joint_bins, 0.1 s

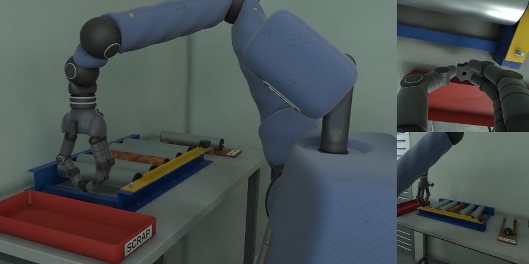R joints -24 140 43 124 -67 39 -13, 590 -272 73, 0 0 -100, -100 10 0, 21, tips 0 -22 175, 15 19 176, -15 23 178. Torso joints 369. Base. Camera 118 647 416, 20 -96 -21, -98 -22 3

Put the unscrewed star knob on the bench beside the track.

125 128 128 129 130 125 133 10 128 128 128 128 128 128 128 128 128 128 128 128 128
